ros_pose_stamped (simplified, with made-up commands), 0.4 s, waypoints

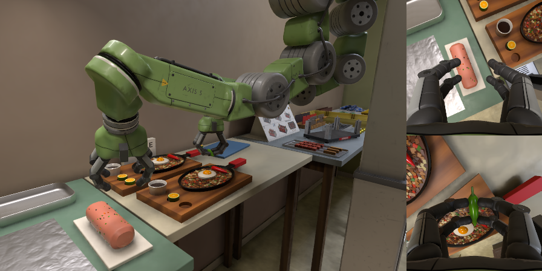R 409 130 75, 0 0 -100, -55 -83 0, 12, tips 18 -15 130, 18 13 129, -18 12 129, -18 -12 129. L 285 552 149, 45 -21 -86, -43 -90 0, 49, tips 18 33 147, 18 -33 147, -18 -33 147, -18 33 146. Base. Camera -191 801 365, 67 -70 -23, -72 -69 1
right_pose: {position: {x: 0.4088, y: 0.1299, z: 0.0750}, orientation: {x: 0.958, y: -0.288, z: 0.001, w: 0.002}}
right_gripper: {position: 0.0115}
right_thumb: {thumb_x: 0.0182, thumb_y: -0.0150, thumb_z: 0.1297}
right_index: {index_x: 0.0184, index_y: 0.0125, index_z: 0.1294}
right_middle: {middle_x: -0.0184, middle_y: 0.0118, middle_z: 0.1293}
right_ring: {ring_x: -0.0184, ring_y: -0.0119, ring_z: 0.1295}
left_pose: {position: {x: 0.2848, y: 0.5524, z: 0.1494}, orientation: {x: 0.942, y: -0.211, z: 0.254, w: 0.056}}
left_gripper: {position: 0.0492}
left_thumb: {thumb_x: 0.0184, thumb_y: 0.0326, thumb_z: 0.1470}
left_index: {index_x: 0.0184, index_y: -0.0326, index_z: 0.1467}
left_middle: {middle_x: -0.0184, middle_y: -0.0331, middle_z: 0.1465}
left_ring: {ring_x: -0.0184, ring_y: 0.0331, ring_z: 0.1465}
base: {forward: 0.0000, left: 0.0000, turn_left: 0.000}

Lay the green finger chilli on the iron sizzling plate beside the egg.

right_pose: {position: {x: 0.3702, y: 0.2188, z: 0.0768}, orientation: {x: 0.999, y: -0.046, z: -0.002, w: 0.000}}
right_gripper: {position: 0.0000}
right_thumb: {thumb_x: 0.0182, thumb_y: -0.0115, thumb_z: 0.1278}
right_index: {index_x: 0.0184, index_y: 0.0065, index_z: 0.1265}
right_middle: {middle_x: -0.0184, middle_y: 0.0063, middle_z: 0.1265}
right_ring: {ring_x: -0.0184, ring_y: -0.0063, ring_z: 0.1266}
left_pose: {position: {x: 0.2849, y: 0.5523, z: 0.1494}, orientation: {x: 0.942, y: -0.211, z: 0.254, w: 0.056}}
left_gripper: {position: 0.0493}
left_thumb: {thumb_x: 0.0184, thumb_y: 0.0322, thumb_z: 0.1469}
left_index: {index_x: 0.0184, index_y: -0.0327, index_z: 0.1466}
left_middle: {middle_x: -0.0184, middle_y: -0.0328, middle_z: 0.1465}
left_ring: {ring_x: -0.0184, ring_y: 0.0335, ring_z: 0.1473}
base: {forward: 0.0002, left: -0.0002, turn_left: 0.000}
